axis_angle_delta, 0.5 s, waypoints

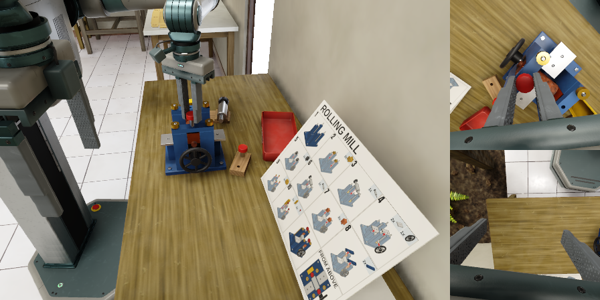R 368 -477 1139, 0 0 -100, 0 100 0, 128. L 489 -97 998, 0 1 -100, -85 52 0, 29. Base. Camera 593 -789 1424, -1 79 -62, 100 2 0

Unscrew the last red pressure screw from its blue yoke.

right position: 0.0 0.0 0.0; rotation: 0.99 0.16 -0.05 0.1
left position: 0.0 -0.1 0.0; rotation: 0.00 0.01 -1.00 58.2; gripper: 4.4
base: 0.0 0.0 0.0
